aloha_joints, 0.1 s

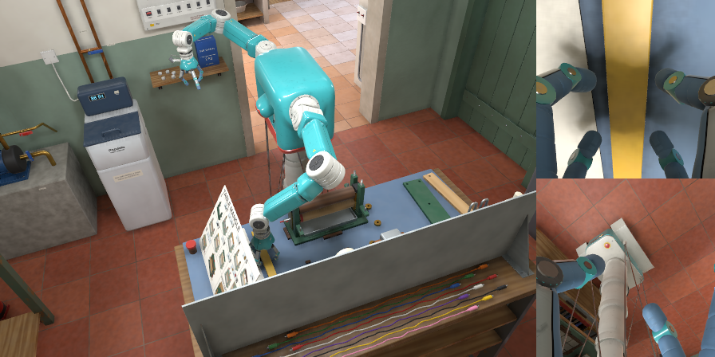R joints 92 81 -72 112 -71 96 40, 401 -326 355, -1 -2 -100, -98 -20 1, 45, tips 0 -29 123, 93 0 112, 0 29 123, -93 0 111. L joints 26 96 -63 106 -94 51 -113, 299 547 49, 0 0 -100, -67 -74 -1, 62, tips 0 37 123, 37 0 123, 0 -37 123, -38 0 123. Torso joints 566. Base. Camera 431 1477 1292, -14 -73 -67, -96 26 -8
[0.446, 1.676, -1.102, 1.842, -1.641, 0.883, -1.970, 0.49, 0.000, 0.037, 0.123, 0.037, 0.000, 0.123, 0.000, -0.037, 0.123, -0.038, 0.000, 0.123, 1.602, 1.420, -1.256, 1.953, -1.237, 1.669, 0.695, 0.36, 0.000, -0.029, 0.123, 0.093, 0.000, 0.112, 0.000, 0.029, 0.123, -0.093, 0.000, 0.111, 0.566, 0.000, 0.000, 0.000]

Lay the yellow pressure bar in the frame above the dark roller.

[0.440, 1.663, -1.107, 1.832, -1.653, 0.875, -1.966, 0.49, 0.000, 0.037, 0.123, 0.037, 0.000, 0.123, 0.000, -0.038, 0.123, -0.038, 0.000, 0.123, 1.602, 1.420, -1.256, 1.953, -1.237, 1.670, 0.695, 0.36, 0.000, -0.029, 0.123, 0.097, 0.000, 0.108, 0.000, 0.029, 0.123, -0.097, 0.000, 0.108, 0.566, 0.000, 0.000, 0.000]
